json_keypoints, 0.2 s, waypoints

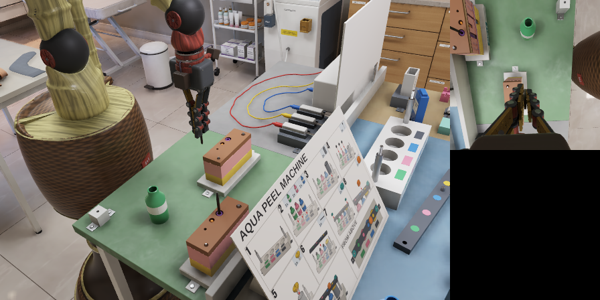R 451 -128 1060, -1 -1 -100, -94 35 1, 4. Base. Camera 743 -865 1569, -24 77 -60, 97 24 -7
{"arm": {"points": [452.5, -126.7, 1179.6, 462.5, -131.7, 1059.5, 439.7, -123.3, 1059.7]}, "base": [0.0, 0.0, 0.000]}

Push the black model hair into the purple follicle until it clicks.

{"arm": {"points": [483.8, -87.2, 1172.0, 493.5, -91.0, 1052.0, 474.4, -83.9, 1052.0]}, "base": [0.1, -0.1, 0.000]}
